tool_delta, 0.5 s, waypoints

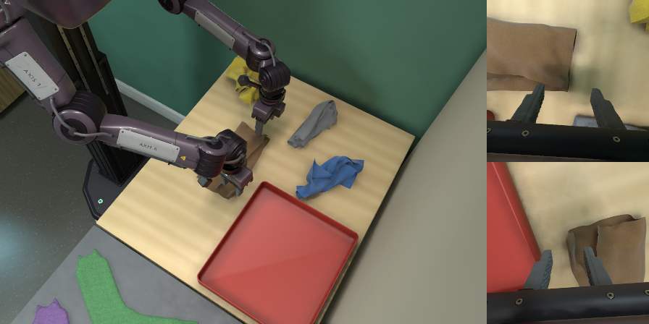R -7 1090 525, 3 100 -2, -74 4 67, 41. L 87 1082 732, -6 100 -3, 53 6 85, 61. Base. Camera 1957, 2 88 48, 100 -2 0

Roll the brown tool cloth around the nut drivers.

R500500500 L518483499498504500506 B500500500
